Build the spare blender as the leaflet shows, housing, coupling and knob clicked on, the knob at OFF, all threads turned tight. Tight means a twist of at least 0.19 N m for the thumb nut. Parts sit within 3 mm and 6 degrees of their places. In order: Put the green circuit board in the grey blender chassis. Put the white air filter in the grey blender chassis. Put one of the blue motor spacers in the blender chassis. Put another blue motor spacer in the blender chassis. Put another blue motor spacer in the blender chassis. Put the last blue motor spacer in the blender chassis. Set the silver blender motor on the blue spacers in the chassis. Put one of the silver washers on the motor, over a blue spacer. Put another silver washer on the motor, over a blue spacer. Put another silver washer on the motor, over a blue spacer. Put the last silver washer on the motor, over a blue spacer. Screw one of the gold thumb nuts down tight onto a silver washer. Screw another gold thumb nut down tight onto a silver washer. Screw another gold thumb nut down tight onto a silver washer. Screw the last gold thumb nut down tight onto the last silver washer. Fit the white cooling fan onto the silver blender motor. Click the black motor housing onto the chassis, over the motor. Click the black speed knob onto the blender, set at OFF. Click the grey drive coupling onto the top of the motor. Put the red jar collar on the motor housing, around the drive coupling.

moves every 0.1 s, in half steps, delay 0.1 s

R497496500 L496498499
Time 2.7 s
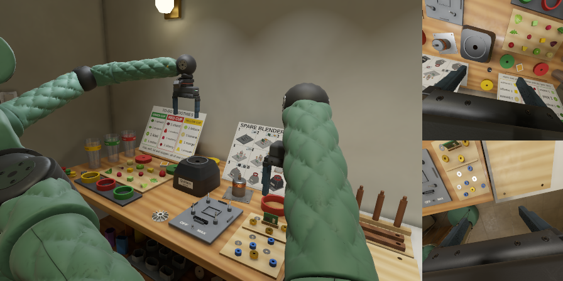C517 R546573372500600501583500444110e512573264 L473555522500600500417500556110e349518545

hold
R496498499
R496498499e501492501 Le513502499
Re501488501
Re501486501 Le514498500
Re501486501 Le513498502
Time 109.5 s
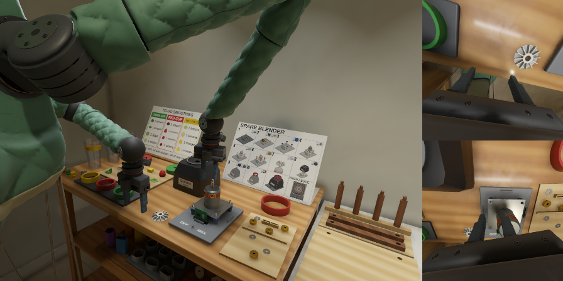C517 R501603461500600500596500472031e546445402 L436624442500600500584499446074e343551525

R493518481500424500500e485496546
R493526486500440500500e491510545
R496540491501466497500e502532544
R497552495
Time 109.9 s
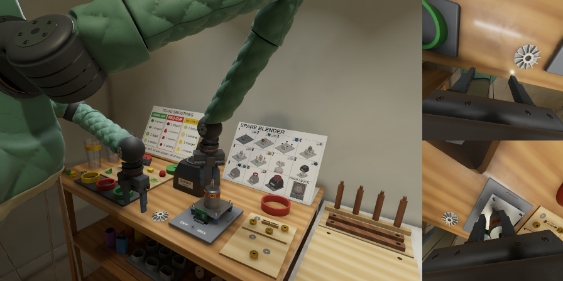C517 R500608458500600500598500521031e543444408 L436624442501600500584499446074e343551525

R498554496500500500500
R498550496
R497536499
R496522497500500500486
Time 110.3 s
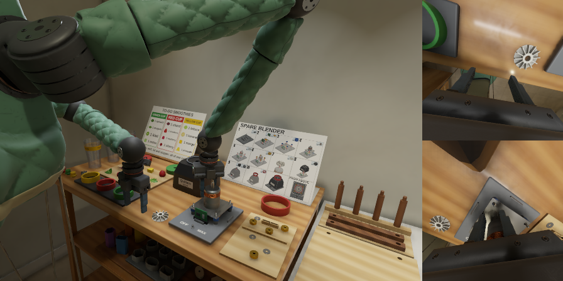C517 R500619458500600500597500522031e546454413 L436624442500600500584499446074e343551525

R495508498
hold
hold
R499498498
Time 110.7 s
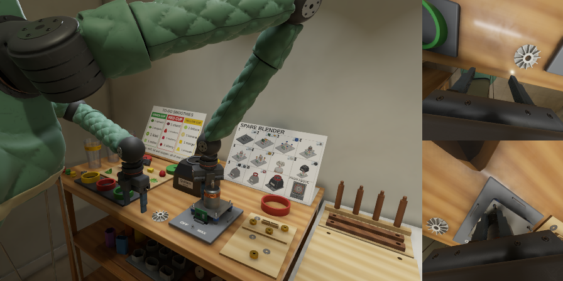C517 R500621458500600500597500522021e547458414 L436624442501600500584499446074e343551525

hold
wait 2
R496484497
R497468499
R499454512
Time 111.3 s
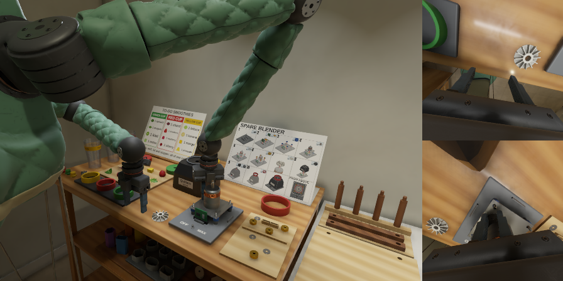C517 R500621458500600500597500522021e547457414 L436624442500600500584499446074e343551525

R500450522
R501472529e477474534
R502502530e484502544
R501518520e494520537
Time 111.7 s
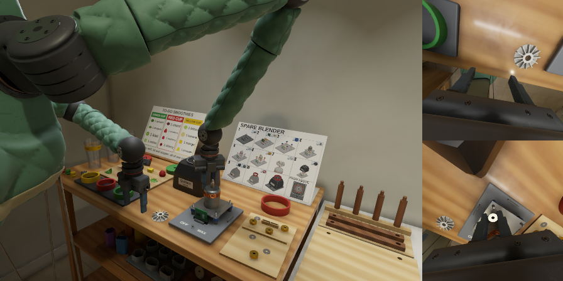C517 R500613462500600500597500522021e543448415 L436624442501600500584499446074e343551525

R501516506e500520522
R498506496e500514513
Re499508512
hold
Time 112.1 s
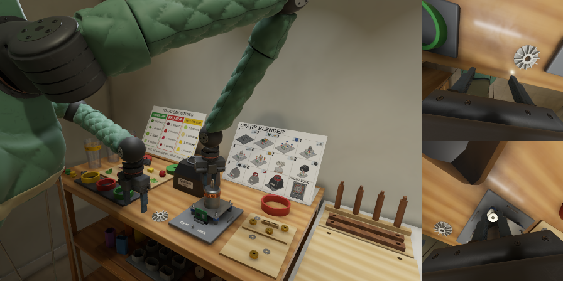C517 R501616465500600500597500522021e543451418 L436624442500600500584499446074e343551525

hold
hold
hold
hold
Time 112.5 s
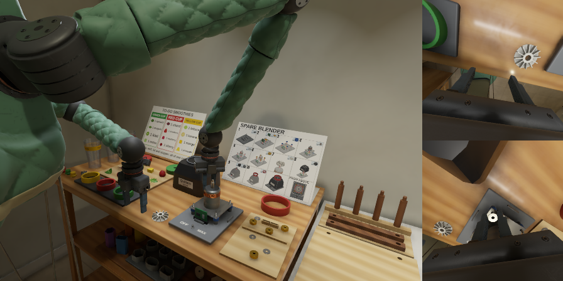C517 R501616464500600500597500522021e543451418 L436624442501600500584499446074e343551525

hold
hold
hold
hold
